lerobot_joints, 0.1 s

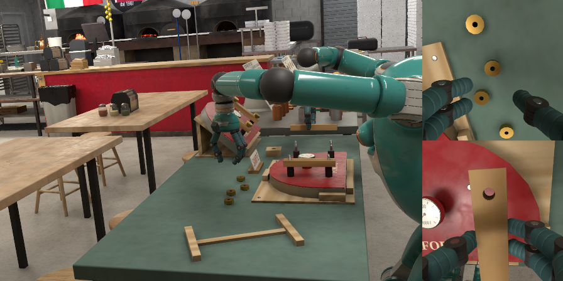R joints 101 82 -57 134 -71 88 -13, 353 -182 156, 0 11 -99, 0 -99 -11, 24, tips 0 -21 145, 12 20 147, -12 20 146. L joints 117 48 -86 77 -77 86 38, 579 104 115, 0 0 -100, 97 -26 0, 39, tips 0 29 146, 12 -28 146, -12 -28 147. Torso joints 420. Base. Camera 191 1558 522, 28 -93 -22, -96 -27 -8
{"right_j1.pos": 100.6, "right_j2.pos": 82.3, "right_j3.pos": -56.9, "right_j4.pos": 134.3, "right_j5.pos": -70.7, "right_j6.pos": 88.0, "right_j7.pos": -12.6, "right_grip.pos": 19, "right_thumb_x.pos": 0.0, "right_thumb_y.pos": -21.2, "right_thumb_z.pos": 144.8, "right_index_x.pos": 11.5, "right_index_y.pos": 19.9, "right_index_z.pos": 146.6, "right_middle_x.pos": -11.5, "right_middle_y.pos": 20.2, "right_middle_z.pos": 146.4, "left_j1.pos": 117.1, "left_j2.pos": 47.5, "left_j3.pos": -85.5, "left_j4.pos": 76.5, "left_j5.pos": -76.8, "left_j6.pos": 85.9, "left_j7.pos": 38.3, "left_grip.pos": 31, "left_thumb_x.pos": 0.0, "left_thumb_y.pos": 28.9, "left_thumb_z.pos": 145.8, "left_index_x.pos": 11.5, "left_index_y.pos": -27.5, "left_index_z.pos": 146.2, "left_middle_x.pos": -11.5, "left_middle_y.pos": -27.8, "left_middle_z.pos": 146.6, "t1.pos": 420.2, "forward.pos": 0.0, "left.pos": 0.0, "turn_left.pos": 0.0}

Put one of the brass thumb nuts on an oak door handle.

{"right_j1.pos": 100.7, "right_j2.pos": 81.9, "right_j3.pos": -57.0, "right_j4.pos": 134.2, "right_j5.pos": -70.9, "right_j6.pos": 88.0, "right_j7.pos": -12.3, "right_grip.pos": 7, "right_thumb_x.pos": 0.0, "right_thumb_y.pos": -1.4, "right_thumb_z.pos": 136.6, "right_index_x.pos": 11.5, "right_index_y.pos": 2.5, "right_index_z.pos": 140.7, "right_middle_x.pos": -11.5, "right_middle_y.pos": 3.6, "right_middle_z.pos": 140.4, "left_j1.pos": 116.9, "left_j2.pos": 47.5, "left_j3.pos": -85.6, "left_j4.pos": 76.6, "left_j5.pos": -77.0, "left_j6.pos": 85.7, "left_j7.pos": 38.4, "left_grip.pos": 32, "left_thumb_x.pos": 0.0, "left_thumb_y.pos": 30.4, "left_thumb_z.pos": 145.8, "left_index_x.pos": 11.5, "left_index_y.pos": -29.0, "left_index_z.pos": 146.6, "left_middle_x.pos": -11.5, "left_middle_y.pos": -29.3, "left_middle_z.pos": 146.5, "t1.pos": 420.2, "forward.pos": 0.0, "left.pos": 0.0, "turn_left.pos": 0.0}
